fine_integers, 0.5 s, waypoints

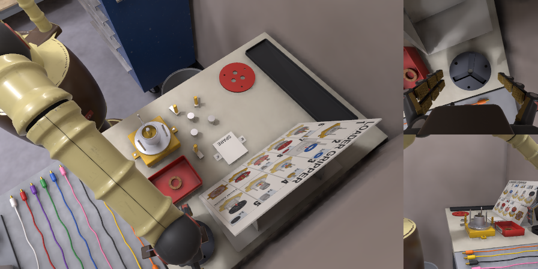R 787 -207 47, 1 0 -100, 71 -70 1, 132. Base. Camera 851 -189 784, -23 35 -91, 89 45 -5
78739,-20670,4660,28920,12081,106,13200,0,0,0

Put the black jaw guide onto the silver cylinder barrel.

78648,-20555,815,28931,12084,99,13200,0,7,0
